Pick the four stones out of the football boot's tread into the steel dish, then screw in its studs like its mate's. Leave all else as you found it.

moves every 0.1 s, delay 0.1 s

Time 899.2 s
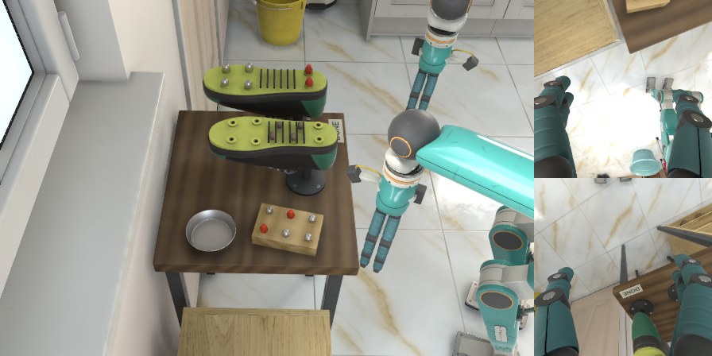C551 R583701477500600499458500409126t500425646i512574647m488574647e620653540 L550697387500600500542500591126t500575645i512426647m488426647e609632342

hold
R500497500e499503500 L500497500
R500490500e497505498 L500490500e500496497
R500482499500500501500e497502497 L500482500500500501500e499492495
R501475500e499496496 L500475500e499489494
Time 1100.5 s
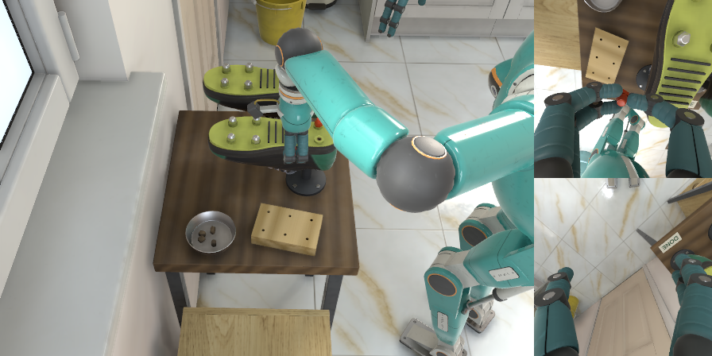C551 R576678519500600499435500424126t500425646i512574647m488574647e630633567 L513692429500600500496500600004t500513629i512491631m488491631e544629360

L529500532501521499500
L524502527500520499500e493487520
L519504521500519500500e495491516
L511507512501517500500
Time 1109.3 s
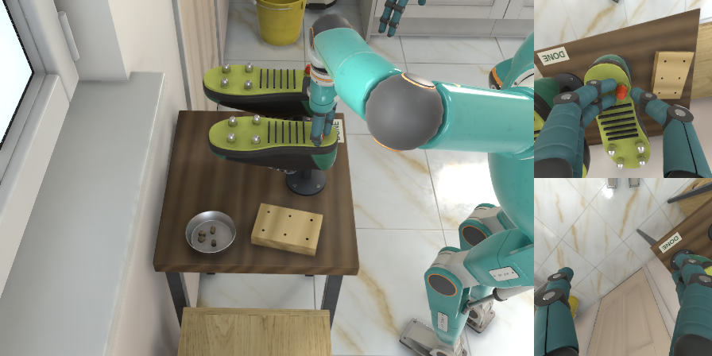C551 R576678519500600499435500424126t500425646i512574647m488574647e630633567 L525698445500600500472500404016t500518645i512484646m488484646e541617375

hold
L500500500500502500500t500495500i500505500m500504500
L500500500500503500500
L500501500500504500500t500495500i500505500m500504500
L499500500500507500500t500495500i500505500m500504500
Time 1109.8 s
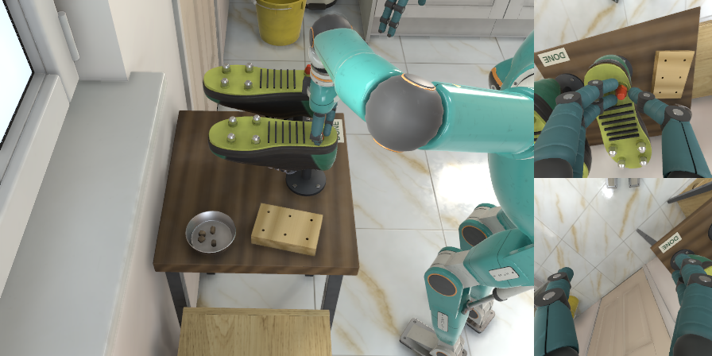C551 R576678519500600499435500424126t500425646i512574647m488574647e630633567 L525698445500600500470500405010t500514645i512487647m488486646e541617375

L499500500500520500500t500501500i500505500m500504500
L499500500500535500500t500499500i500501500m500501500
L499500500500547500500t500493497i500504498m500504498
L499500500500553500500t500487494i500508496m500508496
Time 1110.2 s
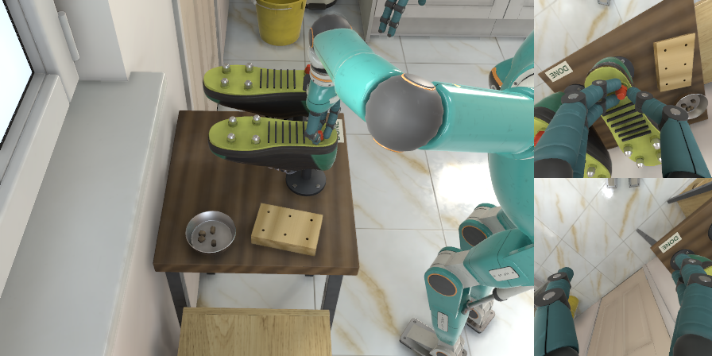C551 R576678519500600499435500424126t500425646i512574647m488574647e630633567 L525698445500600500444500417007t500514646i512490647m488488647e541617375

L499500501500556500500t500485492i500511494m500511495
L500500501500556500500t500486493i500511495e498504502
L500500501500556500500
L500499501500556500500
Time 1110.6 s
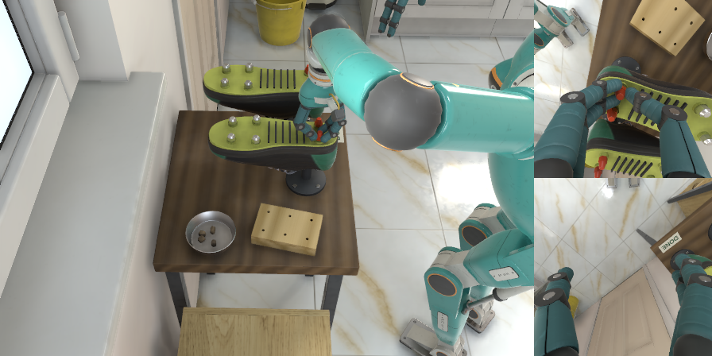C551 R576678519500600499435500424126t500425646i512574647m488574647e630633567 L525698445500600500401500484003t500510645i512491646m488490646e540618375

L501499501500556500500
L501500501500556500500
L501500501500556500500
L501499500500556500500
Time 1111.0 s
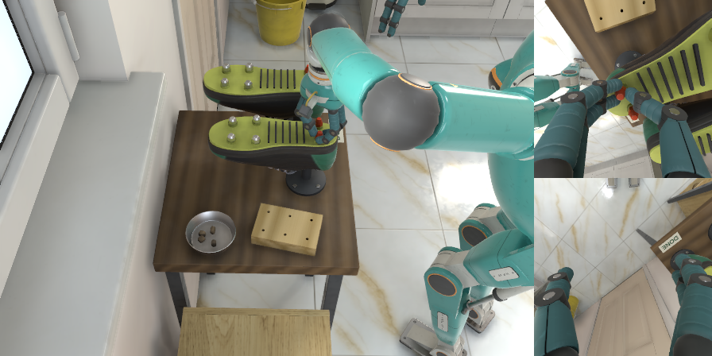C551 R576678519500600499435500424126t500425646i512574647m488574647e630633567 L525698446500600500421500562003t500510645i512491646m488490646e540618376

L501499500500556500500e499504497
L501500500500556500500
L501500499501556500500
L501499499501556500500
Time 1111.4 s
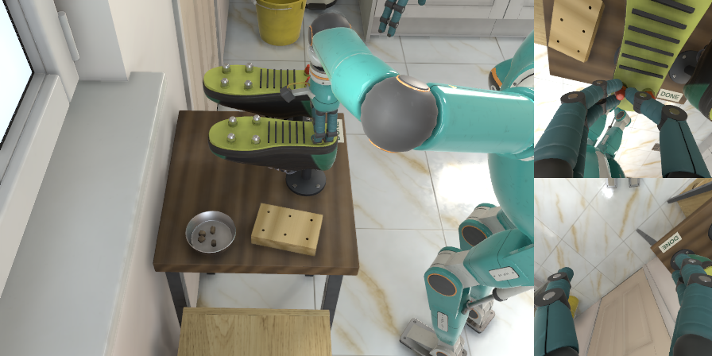C551 R576678519500600499435500424126t500425646i512574647m488574647e630633567 L525698446500600500492500600003t500510645i512491646m488490646e540619376

L501499499500556500500
L501500499500556500500
L500500499500556500500
L500499498500556501500e499505498
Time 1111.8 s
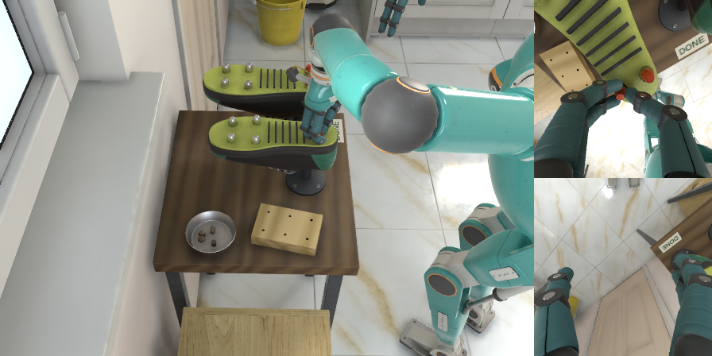C551 R576678519500600499435500424126t500425646i512574647m488574647e630633567 L526698446500600500568500573003t500510645i512491646m488490646e540619375

L500499498500557501500
L499500498500556500500
L499500499500556500500
L499499499500556500500
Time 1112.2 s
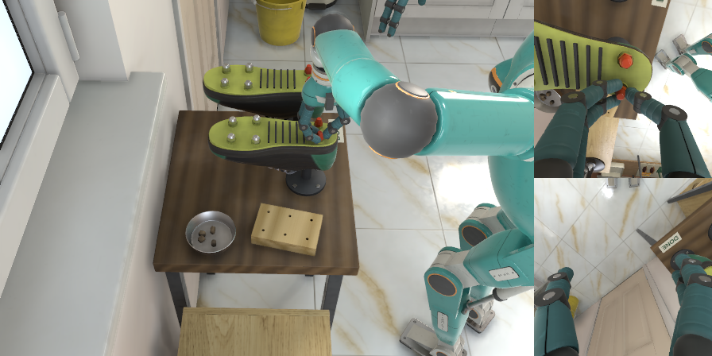C551 R576678519500600499435500424126t500425646i512574647m488574647e630633567 L526698446500600500600500499003t500511645i512491646m488490646e540620375

L499499499500556500500
L498500499500555500500
L498500499500550500500
L499499499500543500500
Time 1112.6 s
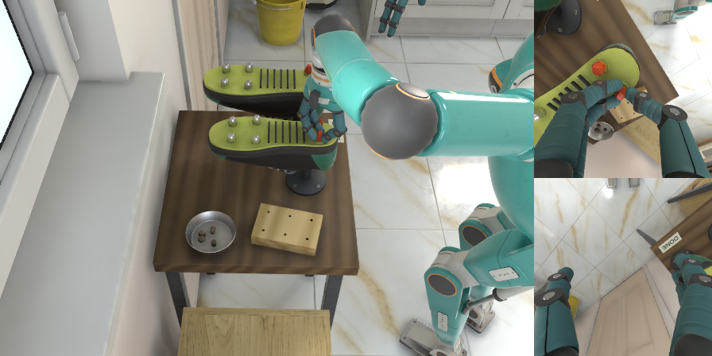C551 R576678519500600499435500424126t500425646i512574647m488574647e630633567 L526698445500600500567500426002t500510645i512491646m488490646e540620374

L499499500500526500500
L499500500500510500500
hold
hold
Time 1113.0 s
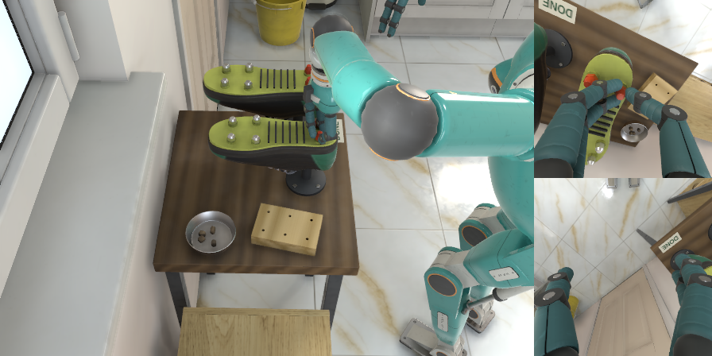C551 R576678519500600499435500424126t500425646i512574647m488574647e630633567 L526698445500600500532500405002t500510645i512491646m488490646e540620374

L500499500500499500500t500490496i500508497m500507497
L500499500500498500500t500497499i500503499m500503499
Lt500501500i500499500m500499500
L500500500500498500500t500502500i500498500m500498500
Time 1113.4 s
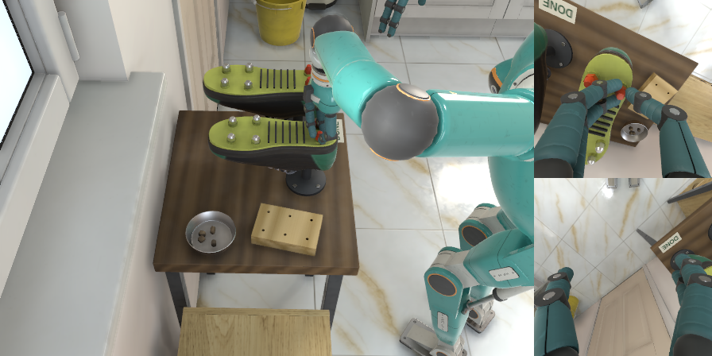C551 R576678519500600499435500424126t500425646i512574647m488574647e630633567 L526698445500600500532500405003t500511645i512491646m488490646e540620374

L500500500500497500500t500503500i500497500m500497500
L500500500500494500500t500503500i500496500m500497500e499504499
L500500500500481500500m500497500
L500500500500465500500
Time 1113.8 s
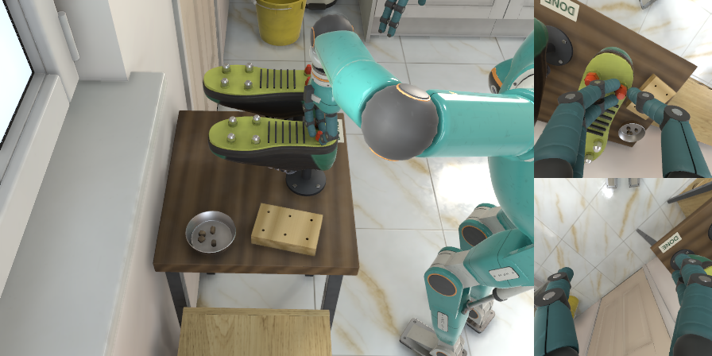C551 R576678519500600499435500424126t500425646i512574647m488574647e630633567 L526698445500600500537500407010t500514645i512488646m488487646e540621374

L501498501500454500500m500500499
L501499501500448500500
L501500502500445500500i500499500m500500501
L500500502500444500500t500501500i500498500m500499501
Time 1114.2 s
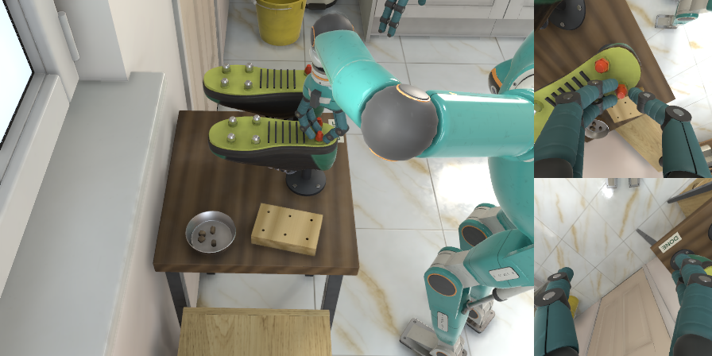C551 R576678519500600499435500424126t500425646i512574647m488574647e630633567 L526698445500600500585500447012t500515645i512486646m488486645e540621374

L500499501500444500500t500502500m500498501
L500499501500444500500e499502499
L500500501500444500500
L499501501500444500500
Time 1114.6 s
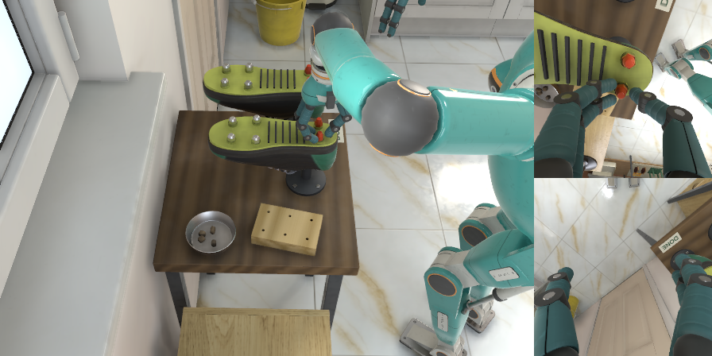C551 R576678519500600499435500424126t500425646i512574647m488574647e630633567 L526698446500600500596500527015t500517645i512484646m488484646e540620375

L499500501500444500500
L499500501500444500500
L499500500500444500500
L499500500500444500500
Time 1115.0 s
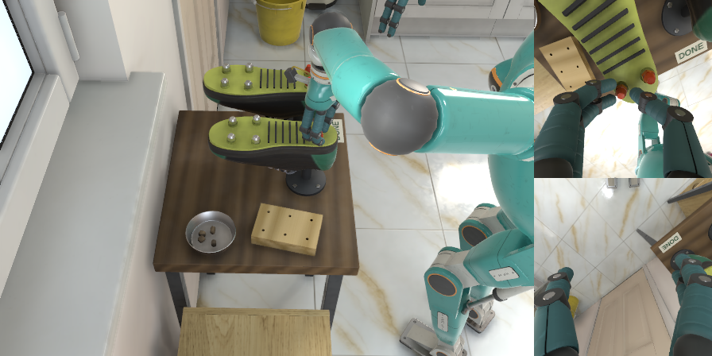C551 R576678519500600499435500424126t500425646i512574647m488574647e630633567 L526698446500600500545500589016t500517645i512484646m488484646e540619375

L499500500500444500500
L499500499500444500500e500501500
L499500499500443500500
L499500499499444500500
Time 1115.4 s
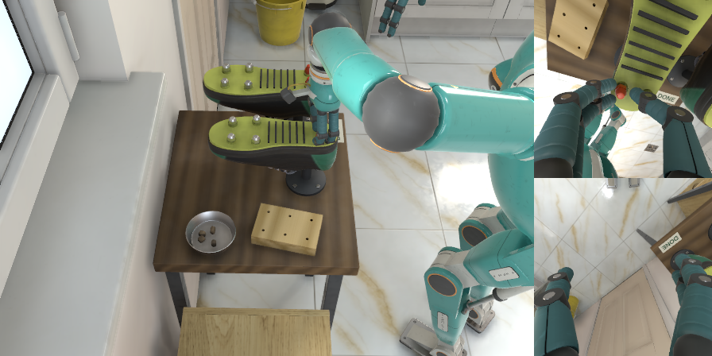C551 R576678519500600499435500424126t500425646i512574647m488574647e630633567 L525698446500600500465500594016t500517645i512484646m488484646e540619375

L499500499499444500500
L499500499500444500500
L500500499500444500500e500502498
L500500499500444500500
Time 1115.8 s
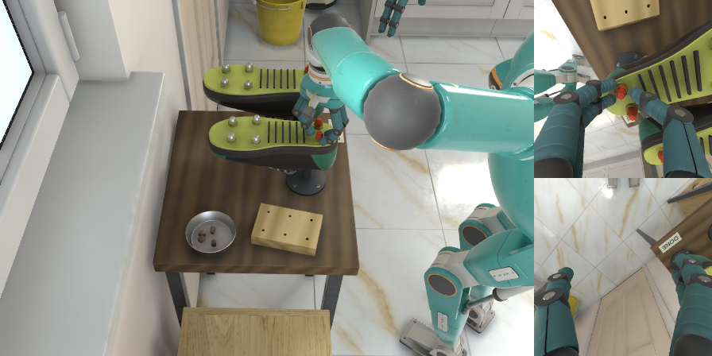C551 R576678519500600499435500424126t500425646i512574647m488574647e630633567 L525698446500600500407500537016t500517645i512484646m488484646e540618376

L500501499500443500500
L501501499500445500500
L501501499500450500500
L501501499500458500500
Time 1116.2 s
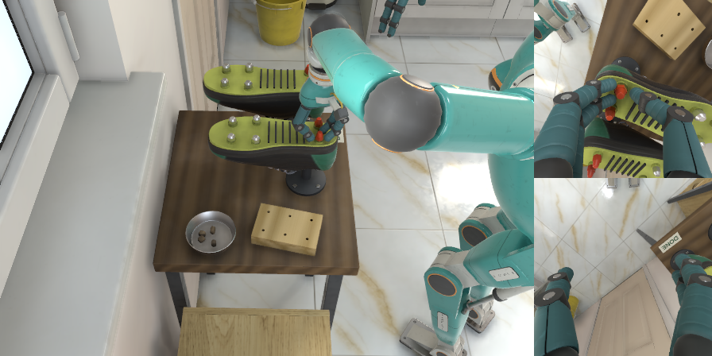C551 R576678519500600499435500424126t500425646i512574647m488574647e630633567 L525698445500600500410500457016t500517645i512484646m488484646e540618375

L501500500500475500500
L500500500500491500500
hold
hold
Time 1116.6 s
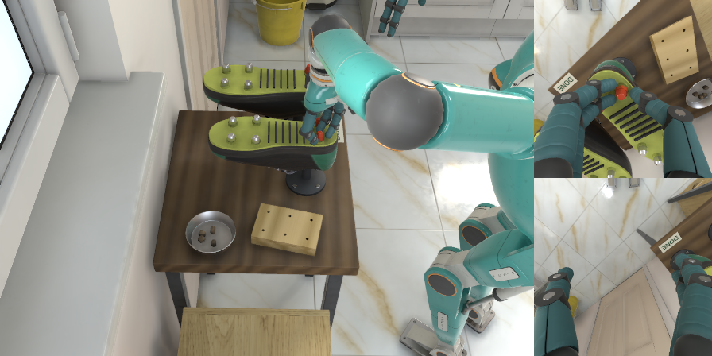C551 R576678519500600499435500424126t500425646i512574647m488574647e630633567 L525698445500600500434500425016t500517645i512484646m488484646e541617375

L500500500500501500500t500496500i500505500m500505500
L500500500500502500500
L500500500500504500500t500496500i500505500m500505500
L500500500500507500500t500496500i500505500m500501500
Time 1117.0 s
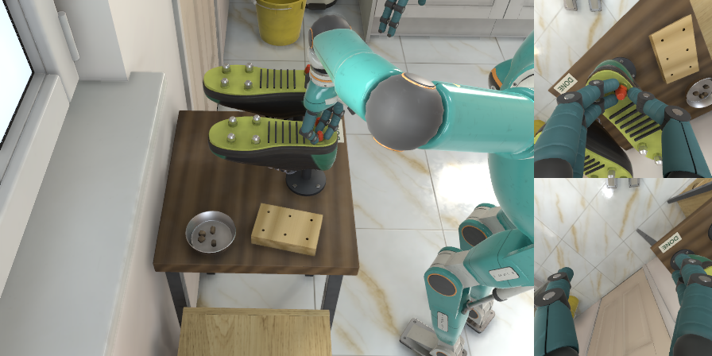C551 R576678519500600499435500424126t500425646i512574647m488574647e630633567 L525698445500600500432500426009t500514645i512488647m488487647e541617375

L499500500500520500500t500496500i500505500
L499500500500534500500t500499500i500501500m500501500e498504501
L499500501500545500500t500495498i500504498m500506498
L499500501500552500500t500491495i500507496m500510496
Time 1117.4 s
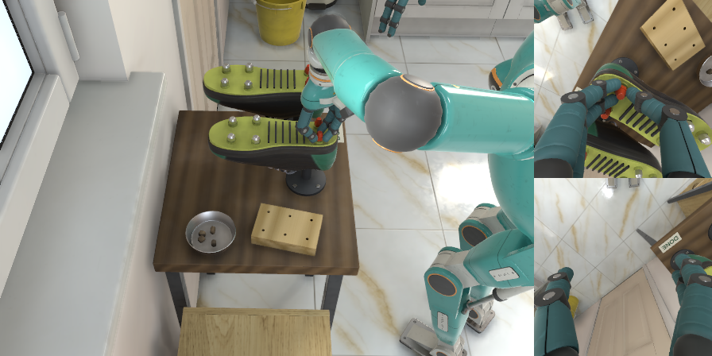C551 R576678519500600499435500424126t500425646i512574647m488574647e630633567 L525698445500600500410500456007t500513646i512489647m488487647e540618375

L500500501500556500500t500490495i500509496m500510496
L500500501500556500500t500489495i500509496m500510496
L500499501500556500500t500488495i500509496m500511496
L501499501500556500500t500488494i500510495
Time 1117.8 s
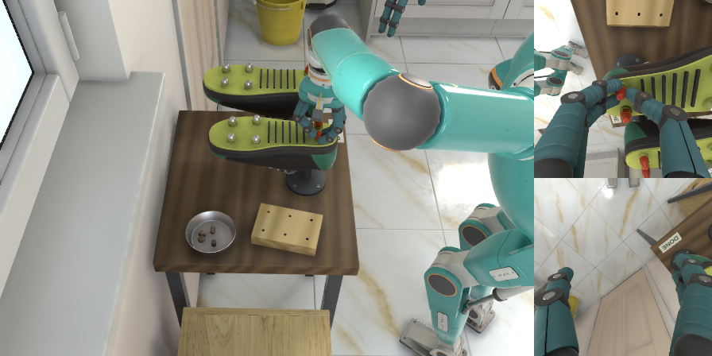C551 R576678519500600499435500424126t500425646i512574647m488574647e630633567 L525698446500600500403500525004t500511645i512491646m488489646e540618376

L501500501500556500500t500487494i500510496e498505499
L501500501500556500500m500511495
L501499500500556500500
L501499500500556500500
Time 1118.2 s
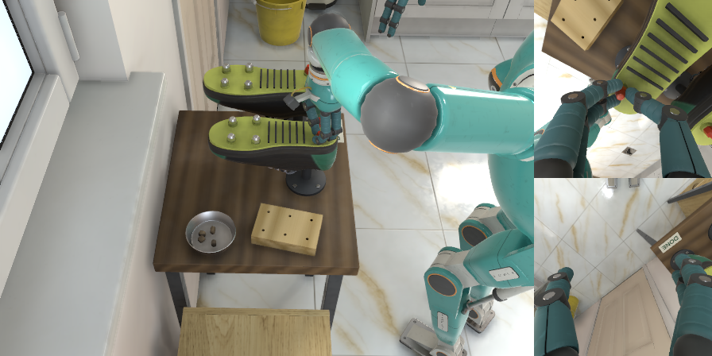C551 R576678519500600499435500424126t500425646i512574647m488574647e630633567 L525698446500600500463500593003t500511645i512491646m488490646e540619376

L501500500501556500500
L501500499501556500500
L501499499500556500500
L501499499500556500500
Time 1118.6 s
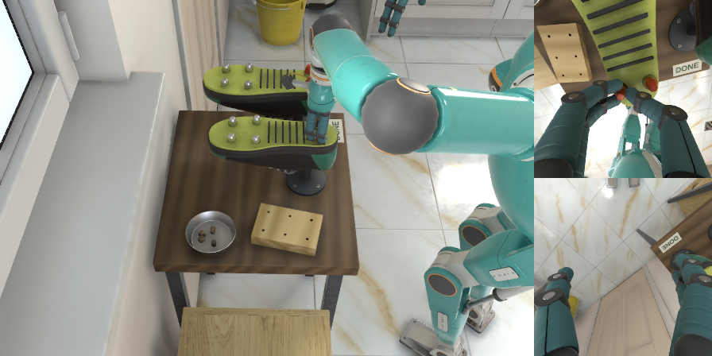C551 R576678519500600499435500424126t500425646i512574647m488574647e630633567 L526698446500600501543499590003t500511645i512492646m488490646e540619375

L501500499500556500500
L500500499500556500500
L500499499500556500500e499504498
L500499498500556500500
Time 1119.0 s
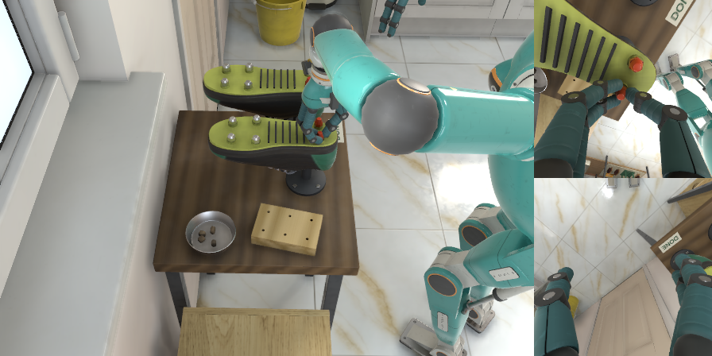C551 R576678519500600499435500424126t500425646i512574647m488574647e630633567 L526698446500600500596500529003t500511645i512492646m488490646e540619375

L500500498500556500500
L499499499500556500500
L499499499500556500500
L499499499501555500500
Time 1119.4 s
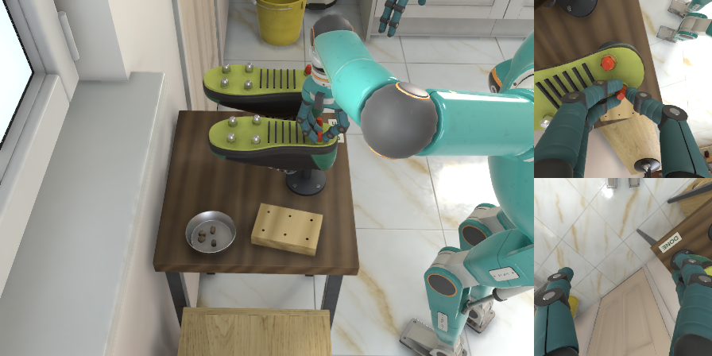C551 R576678519500600499435500424126t500425646i512574647m488574647e630633567 L526698445500600500586500449003t500511645i512492646m488490646e540620374

L499499499501550500500
L499499499500541500500
L499499500500524500500
L499499500500509500500
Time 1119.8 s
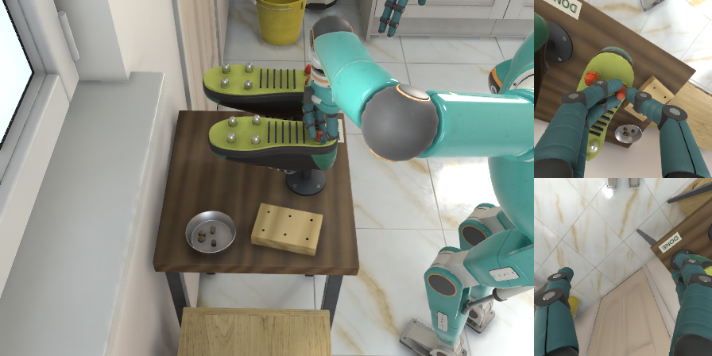C551 R576678519500600499435500424126t500425646i512574647m488574647e630633567 L526698445500600500536500407002t500511645i512491646m488490646e540621374

Lt500489495i500508496m500508497
Lt500488495i500510496m500509497
Lt500490496i500508497m500507498
Lt500497499i500503499m500503499
L500500500500499500500t500501500i500499500m500499500
L500500500500498500500t500502500i500498500m500498500
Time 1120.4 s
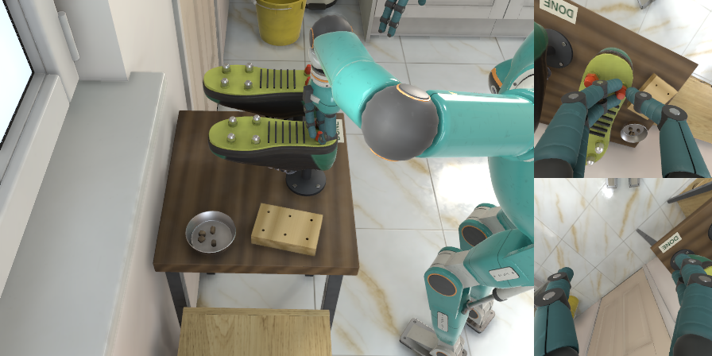C551 R576678519500600499435500424126t500425646i512574647m488574647e630633567 L526698445500600500533500406003t500511645i512491646m488490646e540621374

L500500500500498500500t500503499i500497499m500497499
L500500500500497500500t500503499i500496499m500496499
L500500500500493500500i500497500
L501500500500478500500t500501500i500497500e499503499
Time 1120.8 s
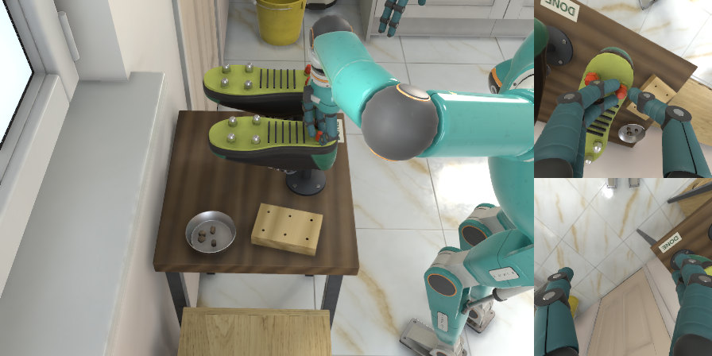C551 R576678519500600499435500424126t500425646i512574647m488574647e630633567 L526698445500600500537500407011t500515644i512487646m488486646e540621374

L501499501500461500500
L501499501500450500500i500497500
L500499501500446500500t500501501m500499501
L500500501500445500500i500499501
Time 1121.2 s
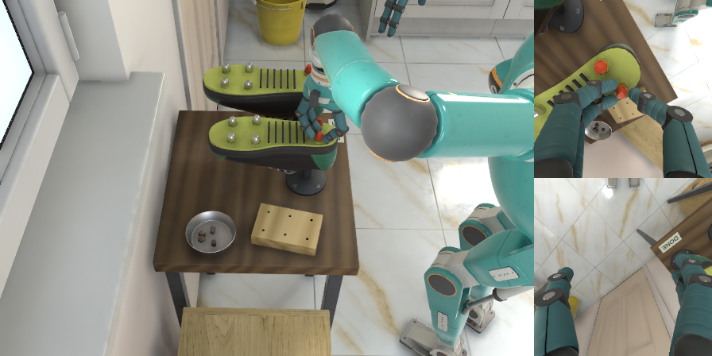C551 R576678519500600499435500424126t500425646i512574647m488574647e630633567 L526698445500600500582500443014t500516645i512484646m488485646e540621374

L500500501500444500500t500501501
L500500501500444500500t500501500
L500500501500444500500e499501501
L500500501500444500500
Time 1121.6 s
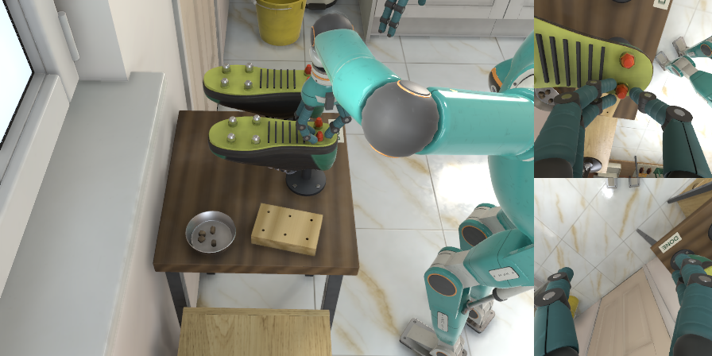C551 R576678519500600499435500424126t500425646i512574647m488574647e630633567 L526698446500600500598500522016t500517645i512484647m488484647e540620375

L499500501500443500500m500499500
L499500501500444500500
L499500501500444500500
L499500500500444500500
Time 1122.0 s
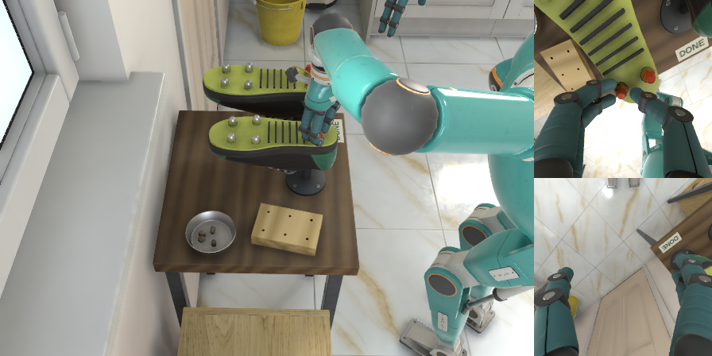C551 R576678519500600499435500424126t500425646i512574647m488574647e630633567 L526698446500600500549500587016t500517645i512484647m488483647e540619375

L499500500500444500500
L499500500500444500500e500501500
L499500500500445500500
L499500499500444500500
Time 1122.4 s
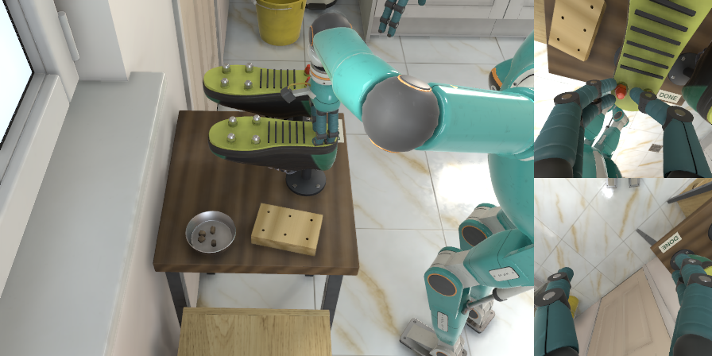C551 R576678519500600499435500424126t500425646i512574647m488574647e630633567 L525698446500600500469500595017t500517645i512484647m488483647e540619376

L499499499500444500500
L499500499500444500500
L500500499500444500500e500501499
L500500499500444500500
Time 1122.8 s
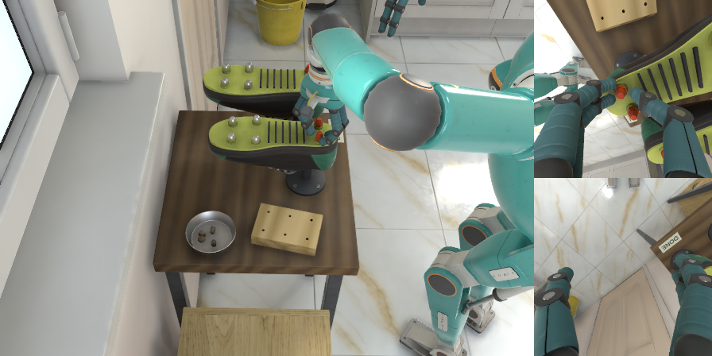C551 R576678519500600499435500424126t500425646i512574647m488574647e630633567 L525698446499600500409499542017t500517645i512484647m488483647e540618376

L500501498500443500500
L500501499500443500500
L501501499500445499500
L501500499500448500500
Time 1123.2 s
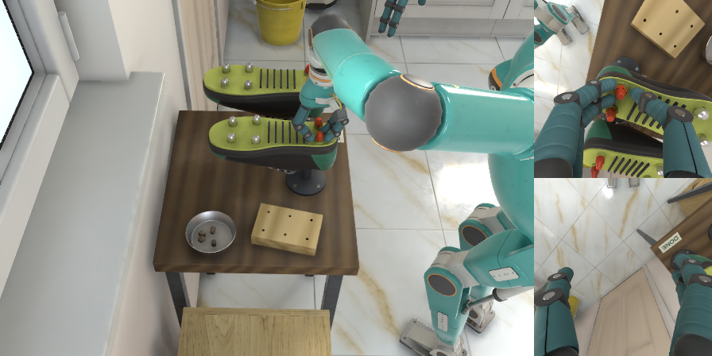C551 R576678519500600499435500424126t500425646i512574647m488574647e630633567 L525698445500600500408500461017t500517645i512484647m488483647e540618375

L501501499500453500500e500501498
L500500500500471500500
L500500500
L500500500
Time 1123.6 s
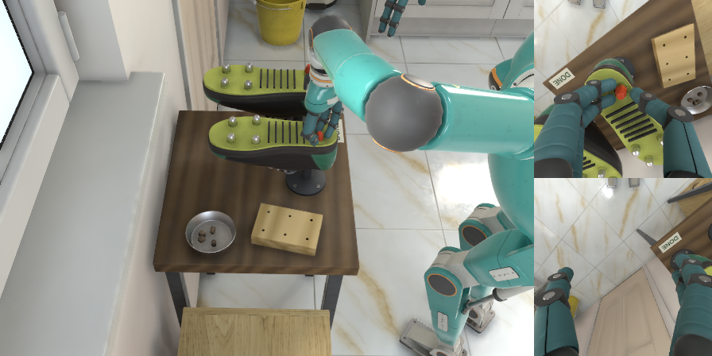C551 R576678519500600499435500424126t500425646i512574647m488574647e630633567 L525698445500600500442500419017t500517645i512484647m488483647e541618375

hold
Lt500496500i500505500m500504500
L500500500500501500500i500506500m500505500
L500500500500502500500t500495500i500506500m500505500
L500500500500504500500t500495500i500506500m500505500
